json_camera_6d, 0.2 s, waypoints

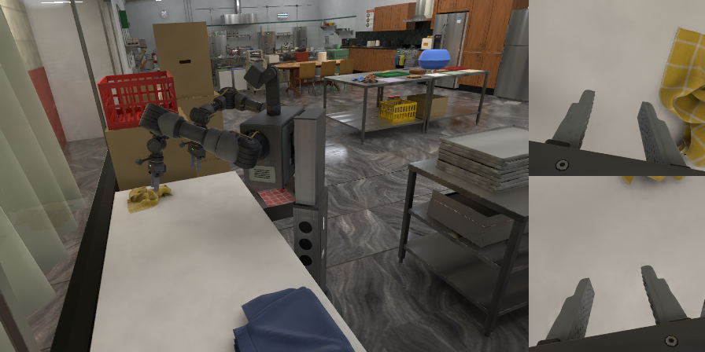R -377 -48 1807, -16 91 38, -64 -39 66, 50. L -529 52 1601, -14 95 28, -53 -31 79, 46. Base. Camera 1604, -5 -92 -40
{"right": {"position": [-0.377, -0.048, 1.807], "rotation": [-0.749, 0.140, -0.648, -0.643, -0.392, 0.658], "gripper": 0.050}, "left": {"position": [-0.529, 0.052, 1.601], "rotation": [-0.838, 0.040, -0.544, -0.528, -0.312, 0.790], "gripper": 0.046}, "base": [0.000, 0.000, 0.000]}

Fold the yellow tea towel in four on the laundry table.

{"right": {"position": [-0.409, -0.037, 1.803], "rotation": [-0.827, 0.042, -0.560, -0.525, -0.412, 0.745], "gripper": 0.054}, "left": {"position": [-0.566, 0.059, 1.614], "rotation": [-0.870, -0.053, -0.489, -0.445, -0.341, 0.828], "gripper": 0.046}, "base": [0.000, 0.000, -0.001]}
